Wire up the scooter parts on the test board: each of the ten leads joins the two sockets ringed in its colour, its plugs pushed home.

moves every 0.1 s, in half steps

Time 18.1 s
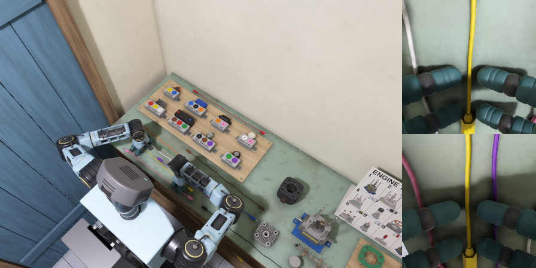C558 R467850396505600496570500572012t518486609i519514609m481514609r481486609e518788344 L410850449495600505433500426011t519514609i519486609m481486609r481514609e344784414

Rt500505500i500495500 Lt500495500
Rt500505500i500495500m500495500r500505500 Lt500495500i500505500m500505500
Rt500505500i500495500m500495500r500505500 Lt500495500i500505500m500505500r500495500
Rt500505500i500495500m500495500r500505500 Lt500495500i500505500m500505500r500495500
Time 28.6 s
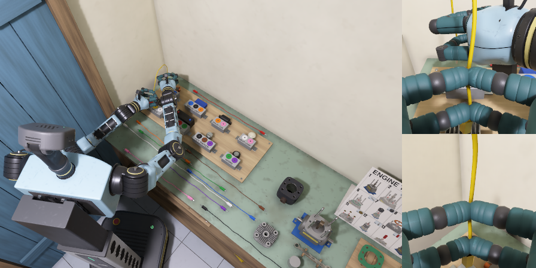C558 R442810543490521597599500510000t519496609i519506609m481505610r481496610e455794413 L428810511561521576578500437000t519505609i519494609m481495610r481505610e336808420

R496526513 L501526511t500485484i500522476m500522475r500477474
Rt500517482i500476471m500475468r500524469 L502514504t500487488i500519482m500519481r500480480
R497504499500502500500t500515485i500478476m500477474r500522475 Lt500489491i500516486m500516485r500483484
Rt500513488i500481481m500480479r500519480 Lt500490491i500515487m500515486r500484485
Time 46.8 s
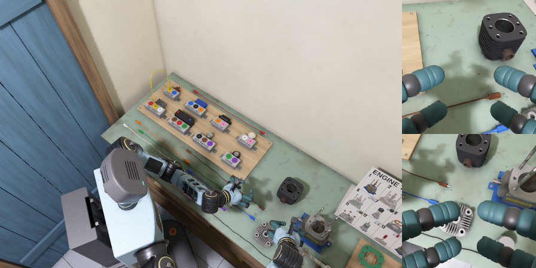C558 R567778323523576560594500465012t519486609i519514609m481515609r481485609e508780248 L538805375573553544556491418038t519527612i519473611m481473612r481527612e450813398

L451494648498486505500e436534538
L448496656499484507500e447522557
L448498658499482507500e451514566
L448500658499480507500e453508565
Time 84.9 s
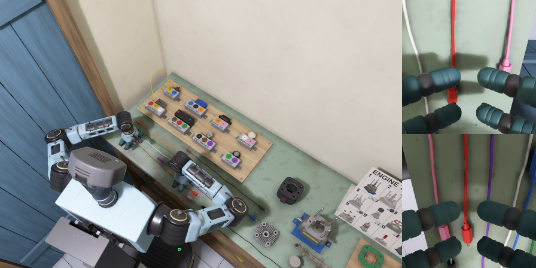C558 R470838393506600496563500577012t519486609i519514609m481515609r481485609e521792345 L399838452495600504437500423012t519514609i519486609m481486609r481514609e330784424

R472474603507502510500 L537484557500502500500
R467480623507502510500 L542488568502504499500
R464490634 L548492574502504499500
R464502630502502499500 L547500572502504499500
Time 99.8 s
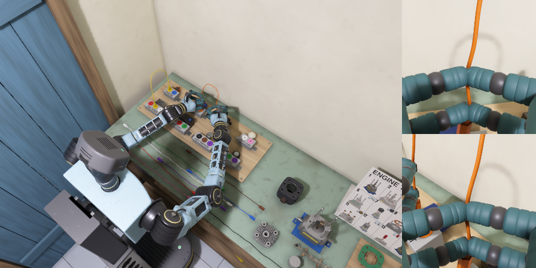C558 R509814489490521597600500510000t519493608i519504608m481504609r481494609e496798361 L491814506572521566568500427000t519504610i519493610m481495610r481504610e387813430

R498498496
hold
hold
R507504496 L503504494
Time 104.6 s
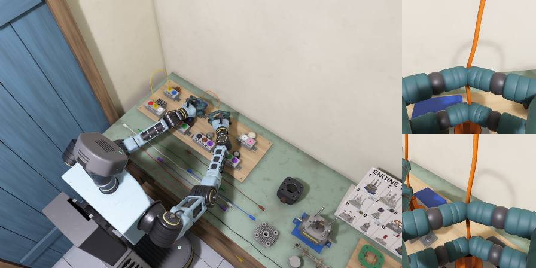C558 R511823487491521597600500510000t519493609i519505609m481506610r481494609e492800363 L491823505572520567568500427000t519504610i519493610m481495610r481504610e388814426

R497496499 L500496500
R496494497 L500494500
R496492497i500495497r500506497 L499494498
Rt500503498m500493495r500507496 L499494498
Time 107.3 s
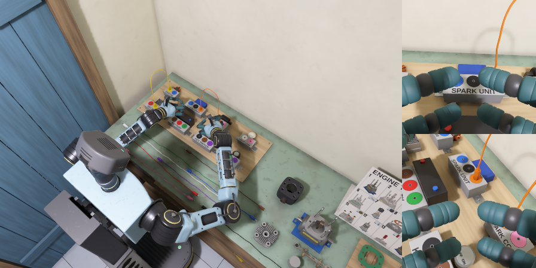C558 R495809461470554579590488542013t519485609i519514609m481515609r481485609e513794343 L460807492561536570577494436013t519515609i519485609m481486609r481515609e367820422

R397484394455460465500 L349480462482504518500e377482501
R394492393455466465500e524458503 L348488460484514522500e358464500
R392498392456470467500e516460514 L347494458488522524500
R390506393456474467500e508464528 L349500457491532530500
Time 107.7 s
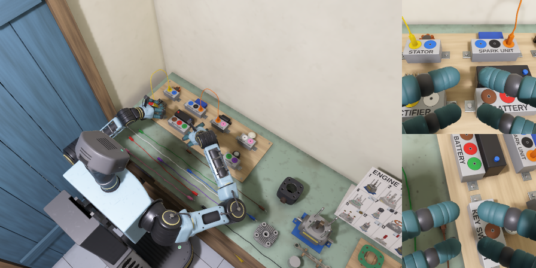C558 R479808445470574559578484560013t519485609i519514609m481515609r481485609e518787342 L438806487561548563573497432013t519515609i519485609m481486609r481515609e343815420

R392512392456478467500 L351506456495540534500
R395516395456482467500 L357510455499548537500e369416444
R400520399458486468500 L364514456503554539500e399428433
R409524408459490469500 L374518458505556540500
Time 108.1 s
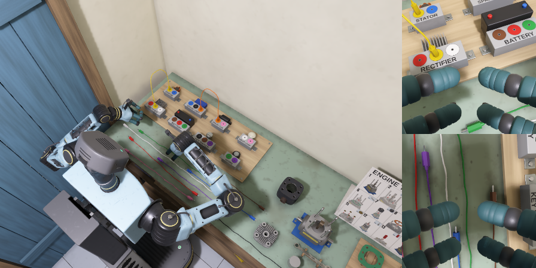C558 R460812425482593534568487572013t519485609i519514609m481515609r481485609e517783349 L410809478564563544549510413013t519515609i519485609m481486609r481515609e320802411

R419528414460492471500 L384524459506558542500
R428530423462494475500 L394528461508558541500
R435532428463496477500e458488563 L404532464510556540500
R445532438467498479500e464476557 L418534468509552538500
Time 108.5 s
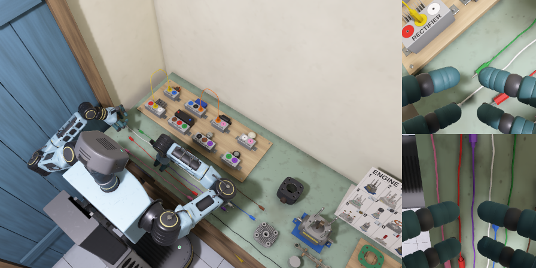C558 R448818412496599512564493576013t519485609i519514609m481515609r481485609e510782359 L392814471559576526514523404013t519515609i519485609m481486609r481515609e312795402

R456532451471498484500e469464552 L431532473509544534500
R468532460475496486500e477466542 L448532478506534529500e493490490
R477530469478496489500e480468535 L462530484503526523500e503508492
R486526478486496494500e487474523 L476526488501516515500e507512492
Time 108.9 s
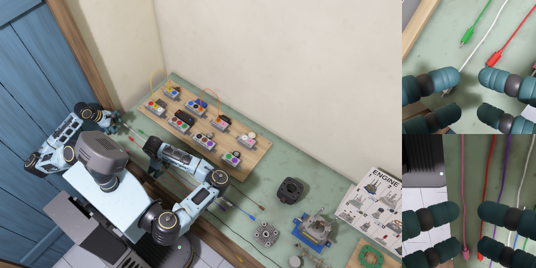C558 R442823405505600498562499578013t519485609i519514609m481515609r481485609e506777367 L383820468551584518490526404013t519515609i519485609m481486609r481515609e311793399

R493522486492498497500e495482512 L485522492
R496514493e498490505 L493514495
hold
hold
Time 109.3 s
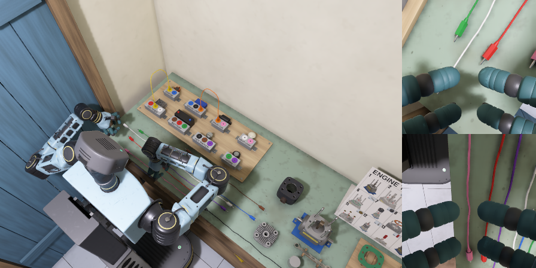C558 R442826404506600496562500579013t519485609i519514609m481515609r481485609e505774369 L382822467549585517488526404013t519515609i519485609m481486609r481515609e311794398

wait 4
R503500496
L501498497
hold
hold
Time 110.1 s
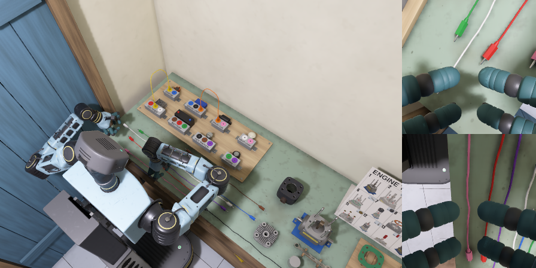C558 R442826404505600496562500579013t519485609i519514609m481515609r481485609e505774368 L382822467549585517488526404013t519515609i519485609m481486609r481515609e311794398

B500499500
B500491500
B500477500
B500462499
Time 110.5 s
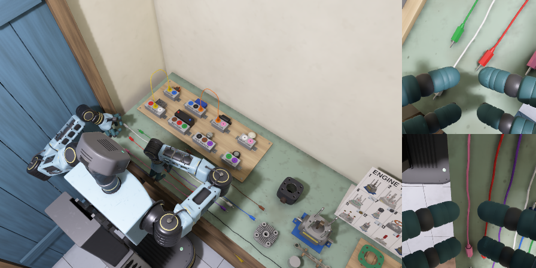C558 R444826402506600495562500579013t519485609i519514609m481515609r481485609e509774366 L384823465550585516488526404013t519515609i519485609m481486609r481515609e315794395

B500451499
B501445499
B501445499
B500451499
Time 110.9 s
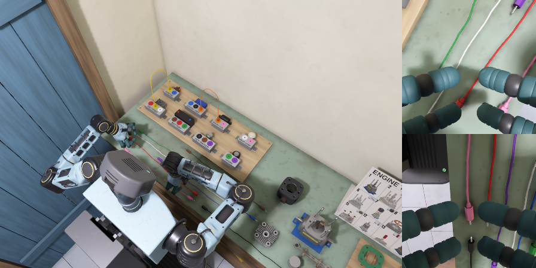C558 R466826385505600496562500578013t519485609i519514609m481515609r481485609e527774351 L406822448549585517487526404013t519515609i519485609m481486609r481515609e333794381

B500462500
B500477500
hold
R493500504
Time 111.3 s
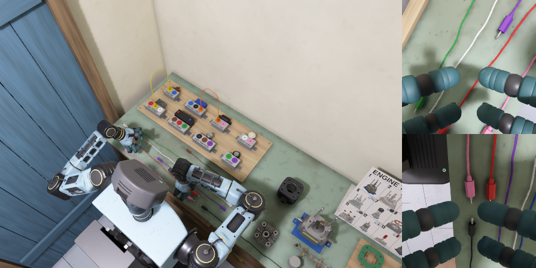C558 R472826379505600496562500578013t519485609i519514609m481515609r481485609e535774344 L413822443549585517487526404013t519515609i519485609m481486609r481515609e341794374

hold
hold
hold
hold
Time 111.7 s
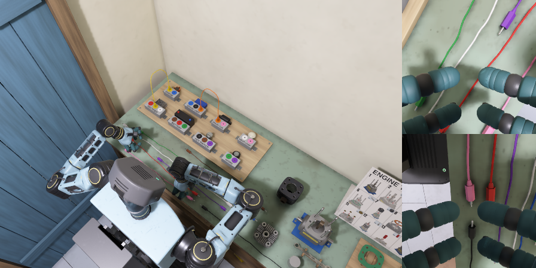C558 R471826380506600496562500578013t519485609i519514609m481515609r481485609e535774344 L412822444550585517488526404013t519515609i519485609m481486609r481515609e341794374

hold
hold
R493502504501498502500 L489504497500508509500
R488504506 L482508491499516521500
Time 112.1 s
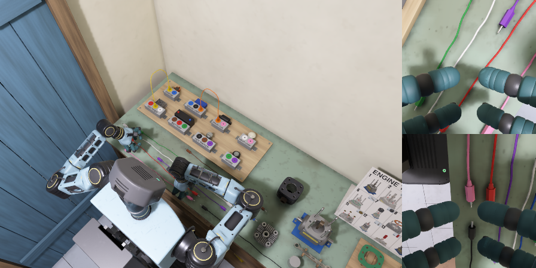C558 R471826380505600496562500579013t519485609i519514609m481515609r481485609e535774344 L411823443549586516486526404013t519515609i519485609m481486609r481515609e341793374

R483510511505494506500 L474516489499524532500e490476532
R478514514509490509500 L468522487499530541500e496484540
R476522515509490509500 L464530487498536548500e496478547
R476528515 L461536486499540555500
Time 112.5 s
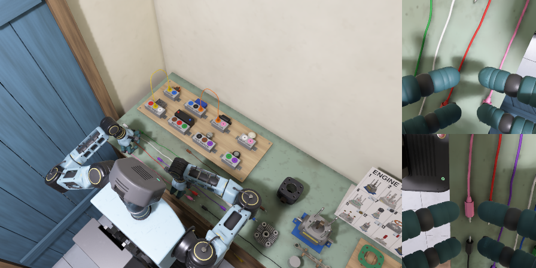C558 R467829383501600500558500581013t519485609i519514609m481515609r481485609e533776345 L405827441528596508462518409013t519515609i519485609m481486609r481515609e340790380

R479532516499502498500 L462540488500538552500
R481534515495508494500 L464540487499534546500
R484534513494510492500 L469536489499528537500e501478536
R487532509495508494500 L475532491500522530500e502496521
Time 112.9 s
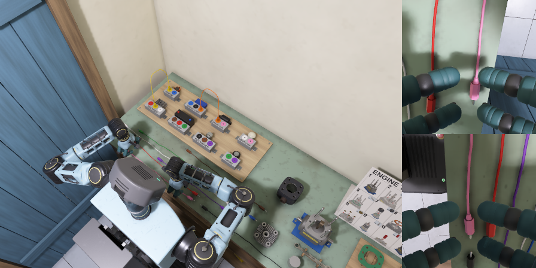C558 R464835386504600496561500579013t519485609i519514609m481515609r481485609e528778348 L399835440503600504442505419013t519515609i519485609m481486609r481515609e338784388

R489526506497504495500 L480526492499516521500e505502513
R493518504 L486520494500510513500
R495510503
L495504496500502504500
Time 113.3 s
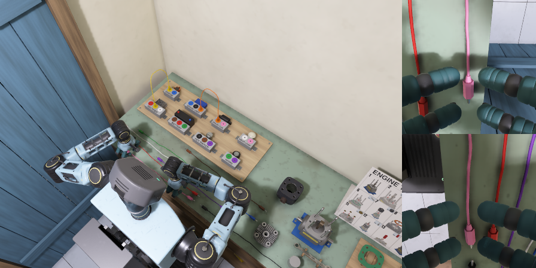C558 R463838387506600495562500579013t519485609i519514609m481515609r481485609e525780350 L396838439496600504437501422013t519515609i519485609m481486609r481515609e339784389

hold
R501500497
hold
hold
R505512493 L506512495500498500500
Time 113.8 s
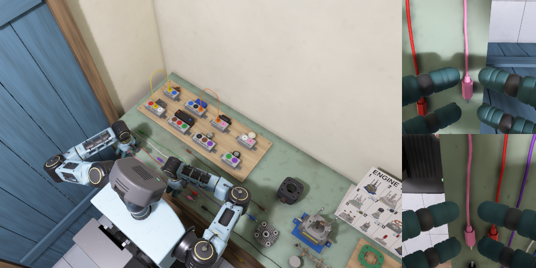C558 R463838387506600496562500579013t519485609i519514609m481515609r481485609e525780350 L396838439495600504437500423013t519515609i519485609m481486609r481515609e339784390

R510526488 L511526492500496500500
R514550484 L516548492500494500500
R514564484 L516562492502494499500
R510556488 L511554492
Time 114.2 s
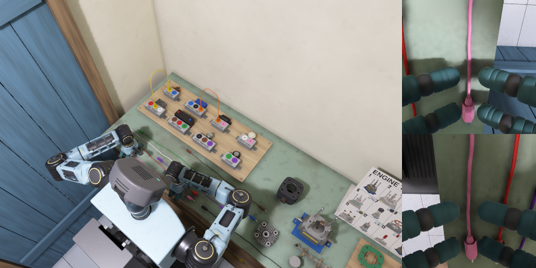C558 R465847385506600495562500579013t519485609i519514609m481515609r481485609e526783348 L398847438494600504439500421013t519515609i519485609m481486609r481515609e339784392

R504536491 L506536495
R502518495 L503518496
R500510496 L501508497
L501504497
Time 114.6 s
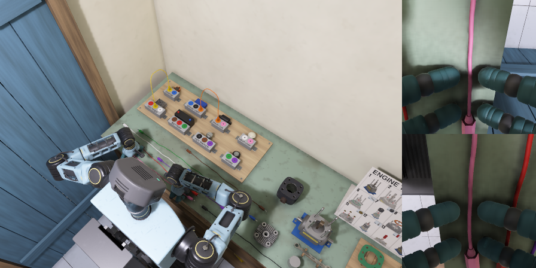C558 R465850384506600496562500579012t519486608i519514608m481515609r481485609e526785347 L399850438495600504440500420013t519515609i519485609m481486609r481515609e340785392

Rm500499500
R500502500500502500500t500500501i500500501
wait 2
R501502497500500500500
Rt500499502i500501502 Li500500501
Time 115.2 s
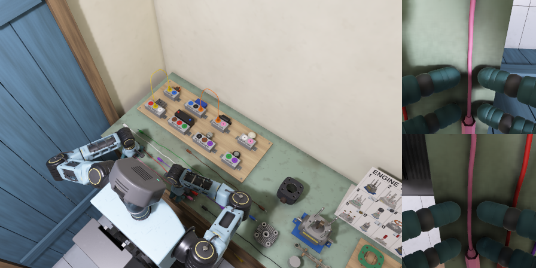C558 R465850384505600496562500578011t519486608i519514608m481514609r481485609e526785346 L399850438495600504439500420013t519514609i519486609m481486609r481515609e340785392

hold
Rt500504501i500496501m500495500r500505501 Lt500495501i500505501m500505500r500495500
Rt500505500r500505500
Ri500495500m500495500r500505500 Li500505500m500505500r500495500
Rt500505501i500495501m500495500r500505500 Lt500495500i500505500m500505500r500495500
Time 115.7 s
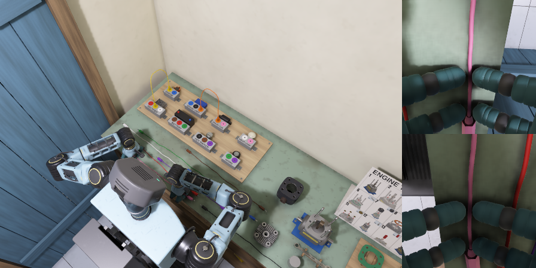C558 R465850384505600496562500578004t519490609i519511609m481511609r481489609e526785346 L399850438495600504439500420004t519510609i519489609m481489609r481511609e340785392

Rt500504501i500496501m500495500r500505500 Lt500495500i500505500m500505500r500495500
Rt500504501i500496501m500495500r500505500 Li500505500m500505500r500495500
Rt500505500i500495500m500494499r500505500 L499500498t500495500i500505500m500505500r500495500
Rt500505500i500495500m500494499r500506499 Lt500495500i500505500m500506500r500494500
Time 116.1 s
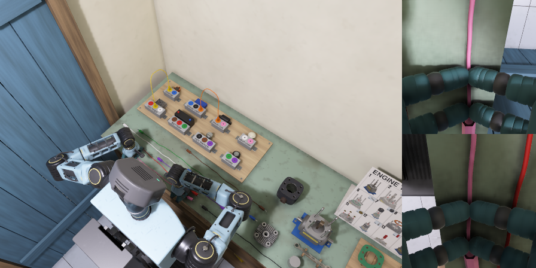C558 R465850384505600496562500578000t519494609i519507609m481507611r481493610e526785346 L399850438495600504439500420000t519506610i519493610m481493610r481507610e340785392

Rt500505500m500493499r500506499 Lt500495500i500505500m500506499r500494499
Rt500504497i500494496m500493494r500507495 Lt500495499i500506499m500506498r500493498
Rt500511489i500483484m500481481r500518482 Lt500498498m500502497r500497497
Rt500517481i500475471m500475467r500525468 Lt500495495i500508494m500509492r500491492
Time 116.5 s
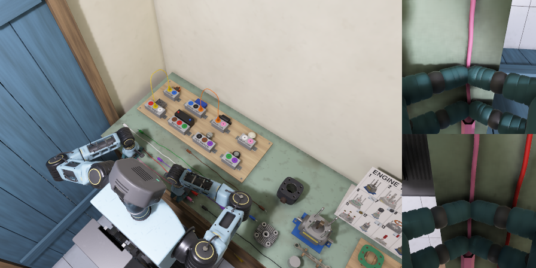C558 R465850384505600496562500578000t519495610i519507610m481506612r481493612e526785346 L399850438495600504439501420000t519505611i519493611m481494613r481507613e340785392

Rt500518480i500474468m500474464r500526465 Lt500487488i500518483m500520480r500481480
R499502498i500475470m500475466 Lt500482481i500524471m500526468r500475468
R502488499m500475467r500525467 L504490498t500480478i500525467m500527464r500474465
R506464503500500500500 L511466499500498500500m500526465
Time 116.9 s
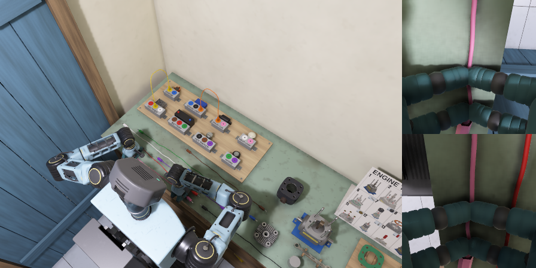C558 R465850385505600496562500578000t519496608i519506608m481504610r481495610e526785346 L399850438495600504440500420000t519505610i519494610m481495610r481505610e340785392

R517438511509500504500t500517483i500476472m500476469r500524469e527468495 L530438505501492493500t500481479
R533420521523498510500t500515486i500478477m500478475r500523475e551460478 L552420509503482480500
R547414530538494521500t500513489i500480482m500480480r500520480e576460451 L574414516506472468500
R559412539549486529500t500514487i500479479m500479476r500522476 L593414522508464460500
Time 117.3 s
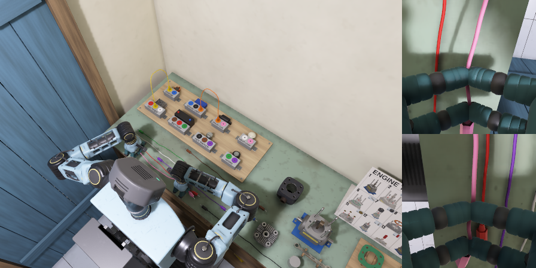C558 R470838388500600507562495579000t519496608i519506609m481504610r481494610e534779343 L407838440504600506447507415000t519504610i519494610m481496610r481505610e341786394

R566414544553482536500t500516484i500477475m500477472r500524472 L606418526510460454500
R572420551553480540500t500517482i500476471m500476469r500525468 L617422529509460452500
R581426555550482544500t500518481i500475470m500475467r500525467 L625428532510458450500e533512546
R587430558547486547500 L631432535509458448500e536508551
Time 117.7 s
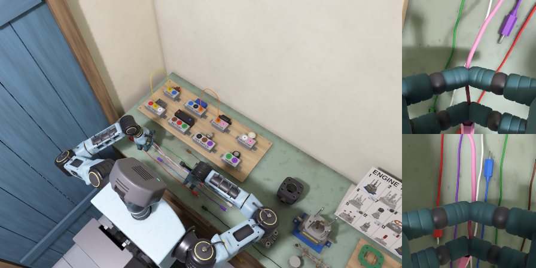C558 R480824397475591534555485582000t519496609i519506609m481504610r481495610e548777325 L426825445528595515473523406000t519504610i519494610m481496610r481505610e346790400

R594436564544494549500 L636438535510456445500
R599442568540504551500 L639444538510456445500
R605448571537516549500 L640450539510456445500
R609456574533528546500i500475469 L642456543510454445500
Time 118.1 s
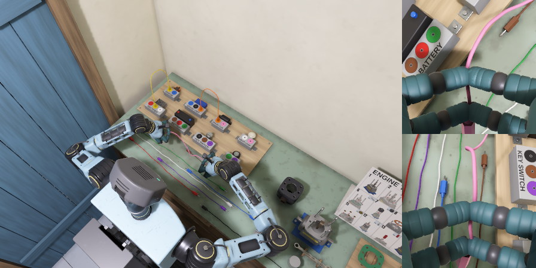C558 R493815408454573550558482579000t519496609i519506609m481504610r481495610e553779310 L447816451546584528502530405000t519504610i519494610m481496610r481505610e355792410

R612464577529538543500 L644460542511456444500
R611472578526548541500e494522485 L644466542511456444500
R608478577523558535500 L640472539511458447500
R604484574519564528500 L632478537511460451500
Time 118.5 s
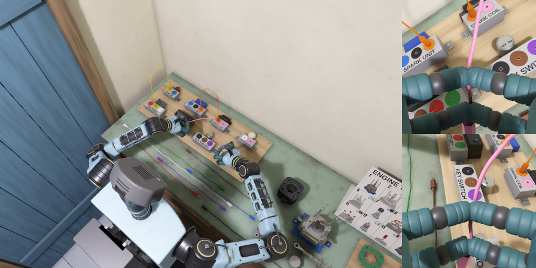C558 R514808423454549574581489558000t519496609i519506609m481504610r481495610e552782307 L474809461561563549540528413000t519504610i519494610m481496610r481505610e374805413

R597492569518568522500 L622486535512462453500
R590496564516570518500 L612492534512464458500
R580500562518570513500 L605498533511466460500
R576502559519570510500 L600502531510468463500
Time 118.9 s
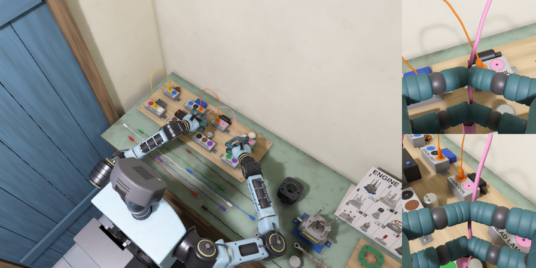C558 R529806434477539589596495526000t519496609i519506609m481504610r481495610e550786309 L492807468562546563562521424000t519504610i519494610m481496610r481505610e395814408

R574508559519572506500 L593508530508470464500
R575514553520574503500 L588512531507472467500e604510457
R571520549519572501500 L579516531508474469500e597502461
R563524544518564500500 L571520528508476471500e590494464
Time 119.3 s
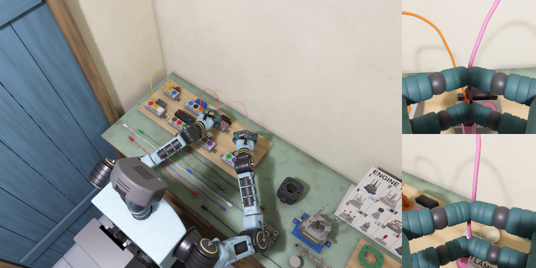C558 R544807446518527595598498482000t519496609i519506609m481504610r481495610e536803318 L510808475557529577579507439000t519504610i519494610m481496610r481505610e413817401

R550528539513552500500 L561524527506480477500e578488473
R537530537509534500500 L553528524503488485500
R526530532504520498500 L542528521503494492500
R517526525 L529524516
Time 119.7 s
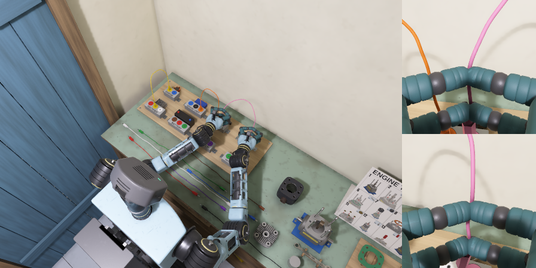C558 R553812453539521590592500460000t519496609i519506609m481504610r481495610e522808327 L519811480552521583585500447000t519504609i519494610m481496610r481505610e425814398

R508518516 L516518510
Rt500517482i500476471m500476469r500525469
Rt500515485i500478476m500478474r500523474
Rt500513488i500480481m500480479r500520479
